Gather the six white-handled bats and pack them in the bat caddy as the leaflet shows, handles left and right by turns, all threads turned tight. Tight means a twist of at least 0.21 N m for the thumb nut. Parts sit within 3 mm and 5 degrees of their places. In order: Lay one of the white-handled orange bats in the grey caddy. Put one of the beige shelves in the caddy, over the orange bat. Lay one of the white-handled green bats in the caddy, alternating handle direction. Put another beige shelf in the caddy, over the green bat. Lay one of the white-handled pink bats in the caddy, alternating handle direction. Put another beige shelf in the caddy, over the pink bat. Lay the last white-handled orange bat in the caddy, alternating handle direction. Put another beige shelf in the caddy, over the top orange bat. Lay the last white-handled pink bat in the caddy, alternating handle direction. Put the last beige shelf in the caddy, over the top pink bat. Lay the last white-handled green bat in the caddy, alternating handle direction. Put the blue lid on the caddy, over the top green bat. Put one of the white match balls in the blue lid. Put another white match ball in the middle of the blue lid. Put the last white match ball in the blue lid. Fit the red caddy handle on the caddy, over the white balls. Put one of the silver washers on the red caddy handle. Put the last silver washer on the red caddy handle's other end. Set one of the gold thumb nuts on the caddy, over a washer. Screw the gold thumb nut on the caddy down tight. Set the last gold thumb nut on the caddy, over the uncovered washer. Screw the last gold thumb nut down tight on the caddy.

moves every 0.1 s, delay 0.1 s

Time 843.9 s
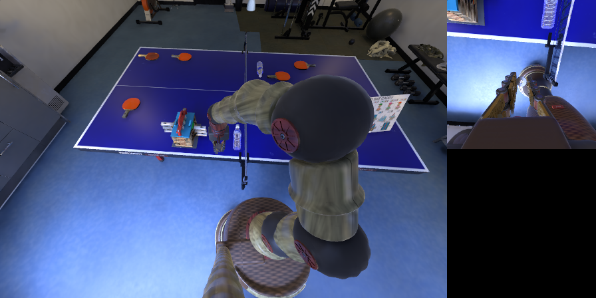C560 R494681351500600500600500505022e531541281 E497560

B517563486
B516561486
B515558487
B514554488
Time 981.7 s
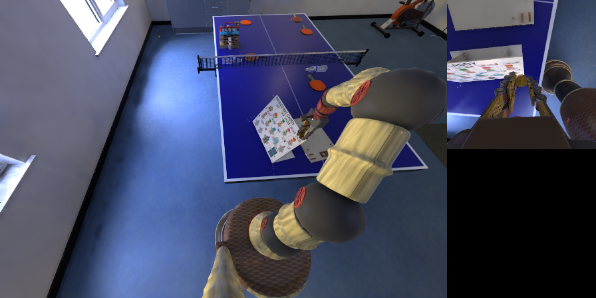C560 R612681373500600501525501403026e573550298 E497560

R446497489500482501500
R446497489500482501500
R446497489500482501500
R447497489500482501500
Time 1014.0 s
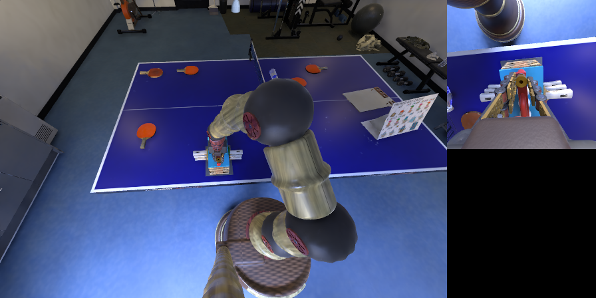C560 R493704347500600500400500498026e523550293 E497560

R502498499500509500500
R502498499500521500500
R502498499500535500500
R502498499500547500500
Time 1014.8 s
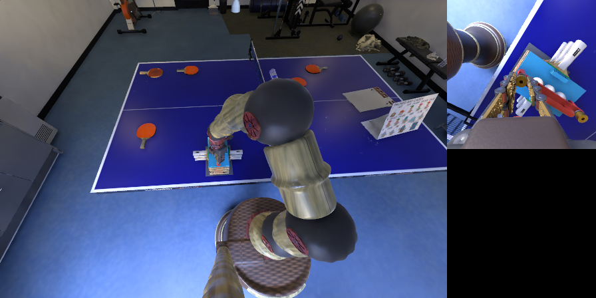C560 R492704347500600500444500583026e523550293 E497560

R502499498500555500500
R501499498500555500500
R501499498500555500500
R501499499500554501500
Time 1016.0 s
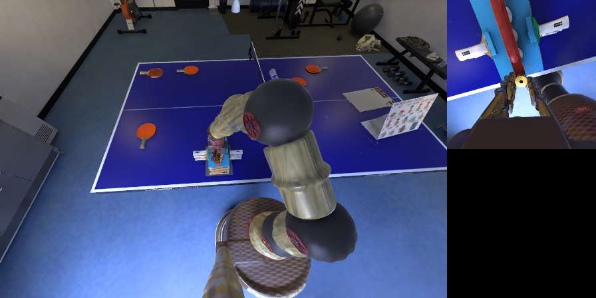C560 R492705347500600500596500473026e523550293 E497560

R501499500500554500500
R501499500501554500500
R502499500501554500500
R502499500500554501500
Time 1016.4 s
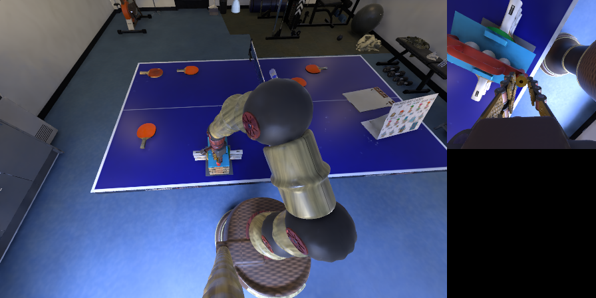C560 R492705347501600500547500412026e523550293 E497560

R502499500500554501500
R502499499501554500500
R502499499501545499500
R502499499500534500500
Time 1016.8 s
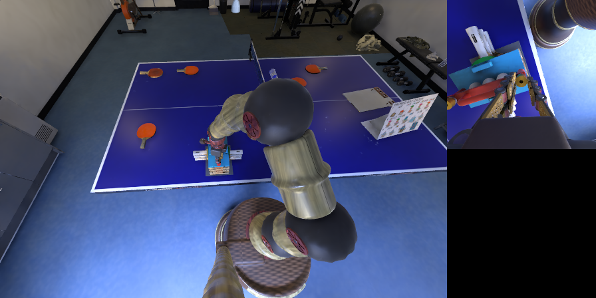C560 R492705347500600500470500405026e523550293 E497560

R502499499500520500500
hold
hold
R502499499500500500510
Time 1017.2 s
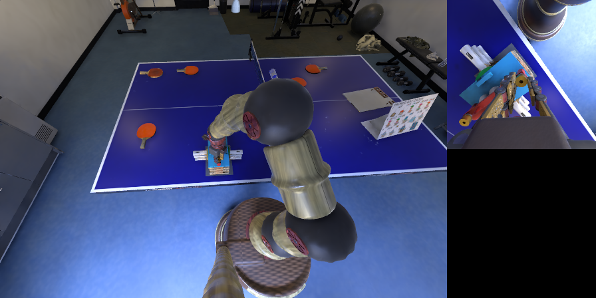C560 R492705347500600500447500415026e523550293 E497560

hold
hold
hold
R502498499
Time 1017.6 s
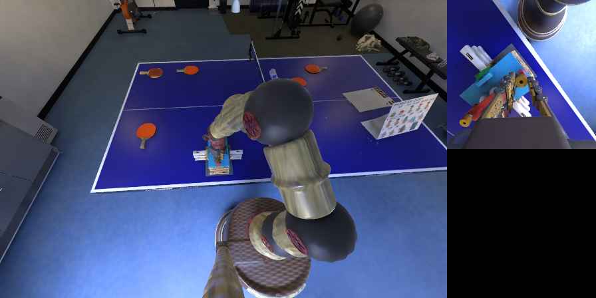C560 R493705347500600500447500415031e523550293 E497560

hold
R501498499500499500500
R500498499500490500500
R501498499500479500500
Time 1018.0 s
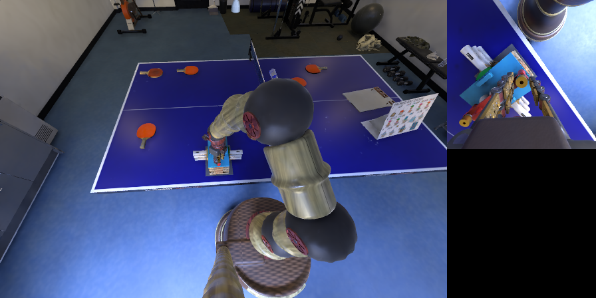C560 R493705347500600500449500414036e523550293 E497560

R501498499501465500500
R501499499501453500500
R501499499500448500500
R501498499500446499500
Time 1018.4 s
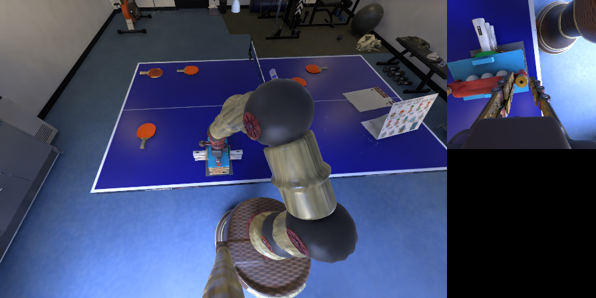C560 R492705347500600501504501400036e523550293 E497560

R501498499500446500500
R501498499500446500500
R502499499500446500500
R501498499500446500500
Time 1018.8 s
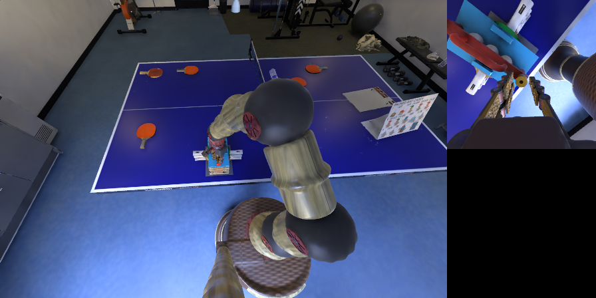C560 R492705347500600500575500434036e523550293 E497560

R501498499500446500500
R501498499500446500500
R501499499500446500500
R501499499500446500500
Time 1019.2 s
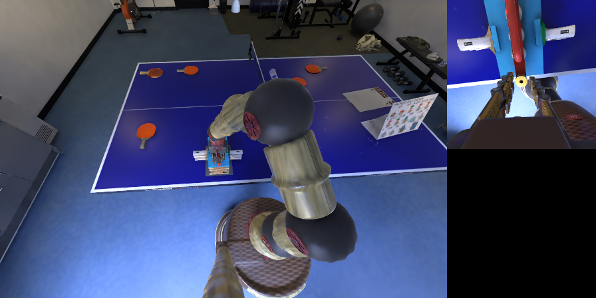C560 R492705347500600500600500509036e523550293 E497560

R501499499501446500500
R501498499501446500500
R501498499500446500500
R501498499500446500500
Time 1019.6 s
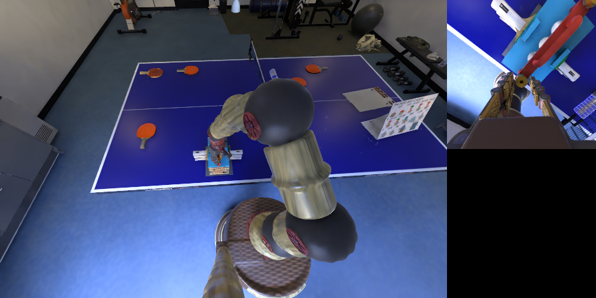C560 R492705347500600500562500579036e523550293 E497560

R502499500500446500500
R502498499501446500500
R501498499501446500500
R501498499500446499500
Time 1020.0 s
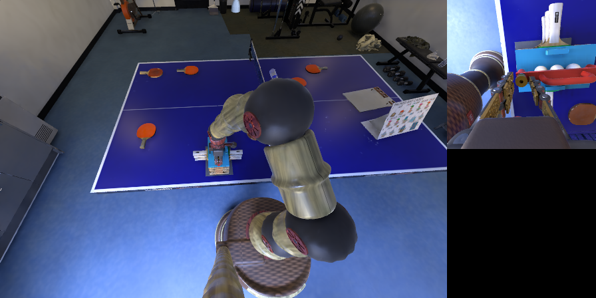C560 R493705347499600500486500599036e523550293 E497560

R501499499500446499500
R500499499500446500500
R501498499500446500500
R501498499500447500500
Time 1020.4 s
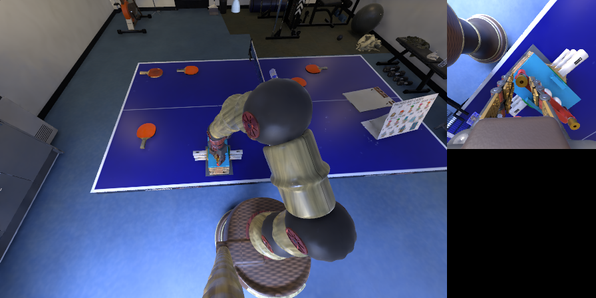C560 R492705347500600500418501558036e523550293 E497560

R501498499500455500500
R501498499500466500486
R501498499500481501500
R501499498500493501500
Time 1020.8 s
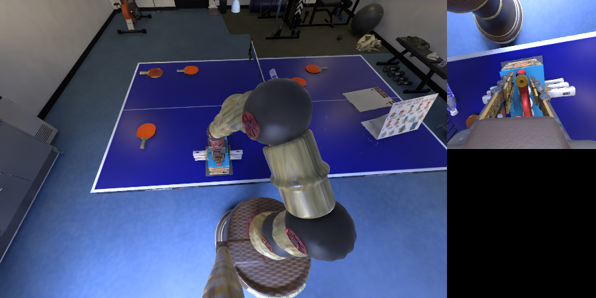C560 R492705347501600500400501501036e523550293 E497560

hold
hold
hold
hold
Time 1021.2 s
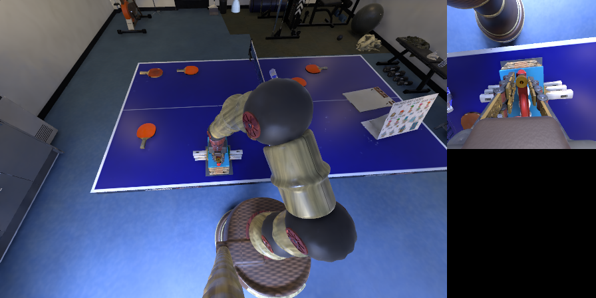C560 R492705347500600500400500499027e523550293 E497560

R502498500500500500492
R502498500500501500500
R502498500501509500500
R502498500501521500504
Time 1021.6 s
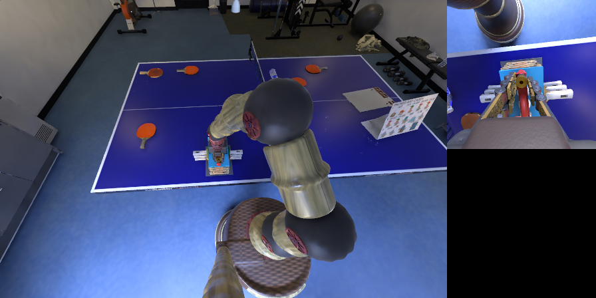C560 R493705347500600499400500501026e523550293 E497560

R502498500500535500500
R502498500500547500500
R502498500500553500500
R502498500500555500500
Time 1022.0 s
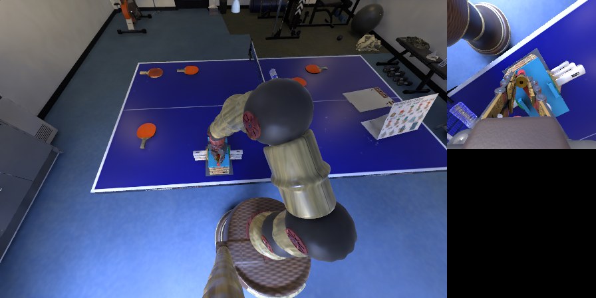C560 R493705347500600500416500554026e524550293 E497560

R502498499500555500500
R502498499500555500500
R502498499500555500500
R502498499500555500500
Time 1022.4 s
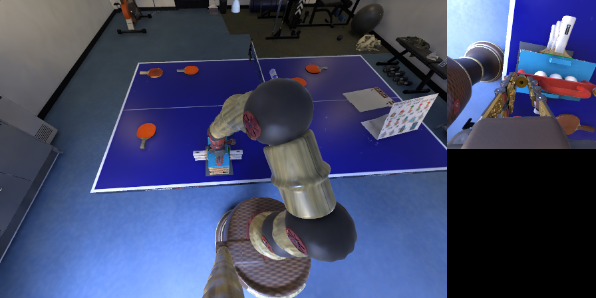C560 R493705347500600500482500598026e524550293 E497560

R502498499500555500500
R502498499500555500500
R502498499500555500500
R502498498500555500500
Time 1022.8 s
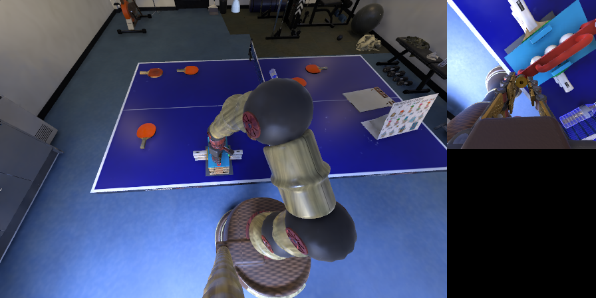C560 R493705347500600500559500581026e523550293 E497560

R502498498500555501500
R502498498500555501500
R502498498500555500500
R502498498500555500500
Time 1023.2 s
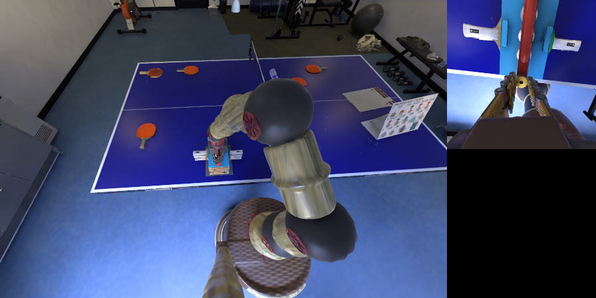C560 R493705347500600501599500513026e523550293 E497560

R501498498500555501500
R501498498500554501500
R501498498500554501500
R501498498500554501500
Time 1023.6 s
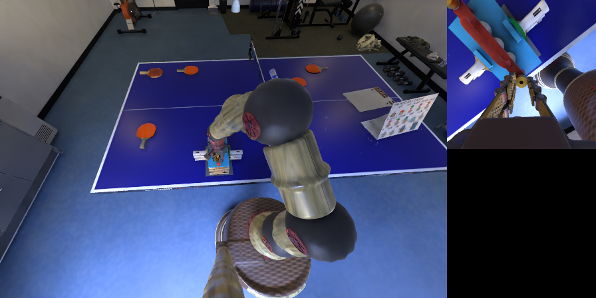C560 R493705347500600501578500437026e523550293 E497560

R501498499500555501500
R501498499500555500500
R501498499500554500500
R501498499500553500500
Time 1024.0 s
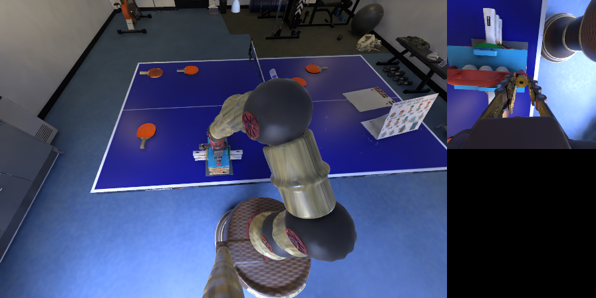C560 R493705347501600500507500400026e523550293 E497560

R501498499500545501500
R501498499500534501500
R501498499500519500500
R501498500500507500500
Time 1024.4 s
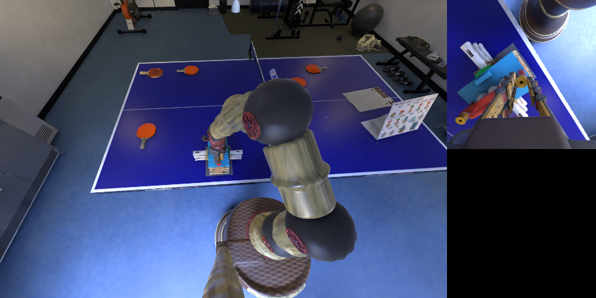C560 R493705347500600500449500414026e523550293 E497560

hold
hold
R501498500500500500510
hold
hold
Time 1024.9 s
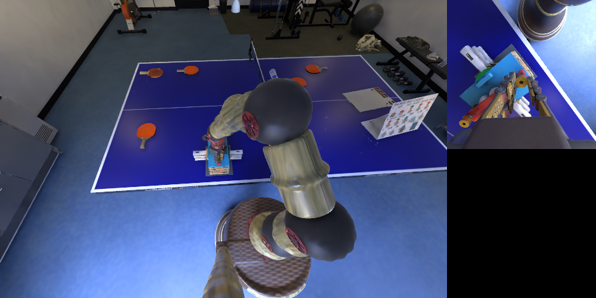C560 R493705347500600500447500415026e523550293 E497560

hold
hold
hold
R501499498501495500500
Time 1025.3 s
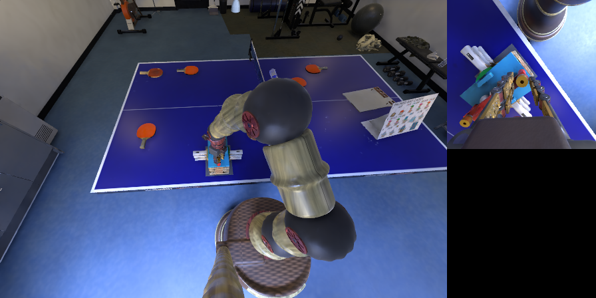C560 R493705347500600500447500415036e523550293 E497560

R501498498501485500500
R501498498500473500500
R501498499500459500500
R501499500500449500500
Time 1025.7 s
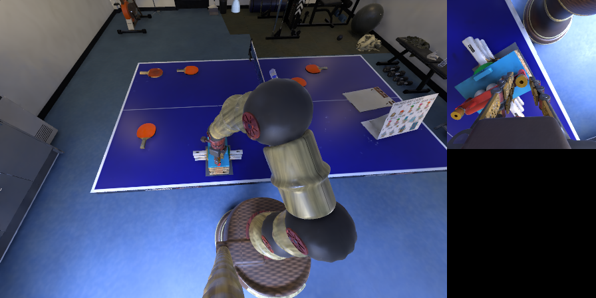C560 R492705347500600501467501406036e523550293 E497560

R501499499500446500500
R501498499500446500500
R501498499500446500500
R501498499500446500500
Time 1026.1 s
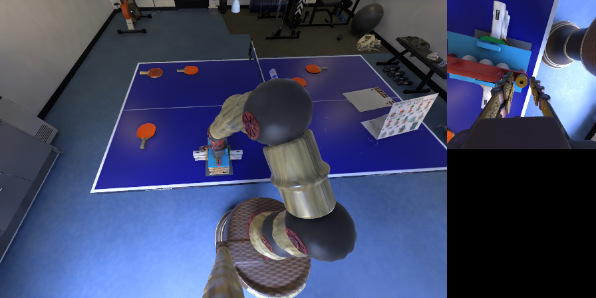C560 R492705347500600501543500410036e523550293 E497560

R502499499500446500500
R502498499500446500500
R501498499500446500500
R501498499500446500500
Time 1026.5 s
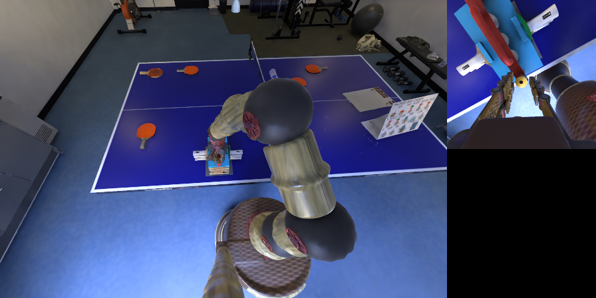C560 R493705347500600500595500469036e523550293 E497560

R501499499501446500500
R501499499501446500500
R501498499500446499500
R501498499500446499500
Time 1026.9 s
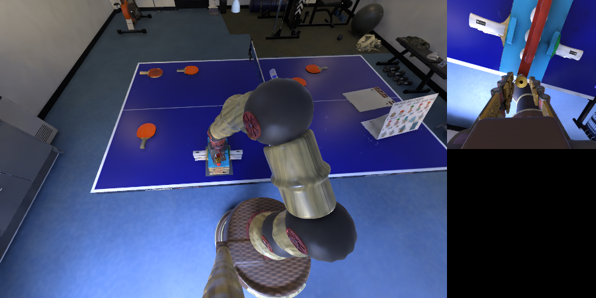C560 R492705347499600500588500547036e523550293 E497560

R501498499500446500500
R501499499500446500500
R501498499500446500500
R501498499500445500500
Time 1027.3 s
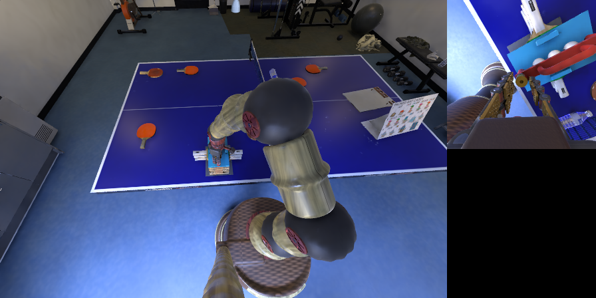C560 R493705347500600500526500597036e523550293 E497560

R501498499500446500500
R501499499500446500500
R501499499501446500500
R501499499501446500500
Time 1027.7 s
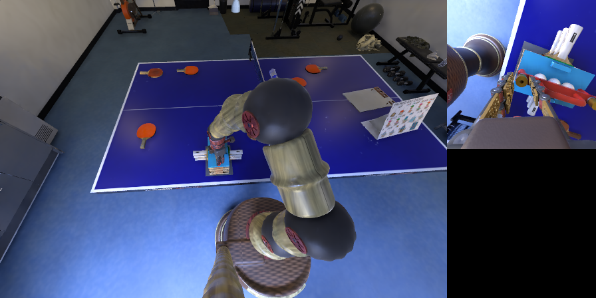C560 R492705347500600499448501585036e523550293 E497560

R501498499500446500500
R501498499500450500500
R501498499500460500500
R501498499500473500486
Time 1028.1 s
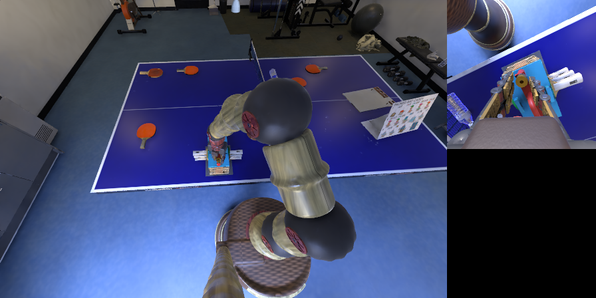C560 R492705347500600500403500523036e523550293 E497560

R501498499500487500500
hold
hold
hold
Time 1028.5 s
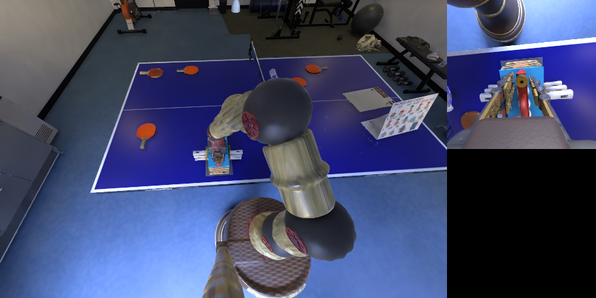C560 R492705347501600500400501498034e523550293 E497560

hold
R502499499500500500492
hold
R502499499500505500500
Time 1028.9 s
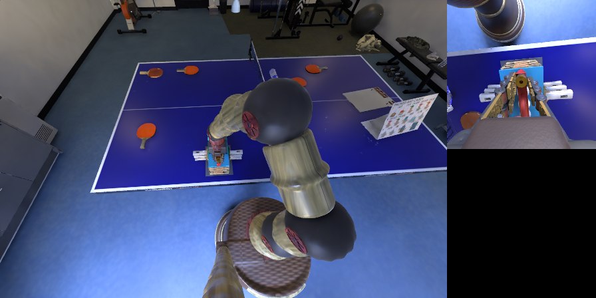C560 R492705347500600500400500498026e523550293 E497560

R502499499500515500504
R502499499500528500500
R502499499500542500500
R502499499500551500500
